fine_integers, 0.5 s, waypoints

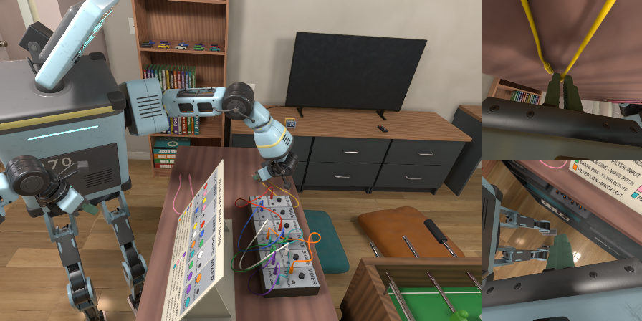R 289 9 185, -16 50 -85, 95 30 0, 0. L 217 648 27, -69 -9 -72, 13 -99 -1, 8. Base. Camera 1005 -8 781, -68 48 -55, 54 84 7
28873,946,18480,-15718,-21478,-4434,0,21709,64764,2659,28651,1945,-11611,831,0,0,0

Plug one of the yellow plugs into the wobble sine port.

28813,884,18502,-15716,-21479,-4446,32,18855,63673,13018,30096,-166,-9407,0,0,-5,-1
